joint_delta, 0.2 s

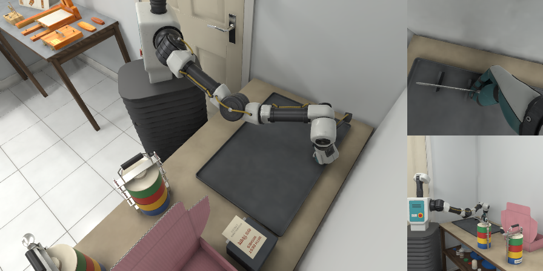R joints 55 48 47 47 -88 44, 529 -599 809, 11 66 -74, 42 -71 -56, 0, tips 15 39 124, 17 52 125, 6 43 70, -10 40 62, -21 39 56. Torso joints 230. Base. Camera 11 -1073 1649, 8 63 -77, 97 -24 -9

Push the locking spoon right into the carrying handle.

Rt501510497i501491496m500500497r500500497l500500499 B500500500
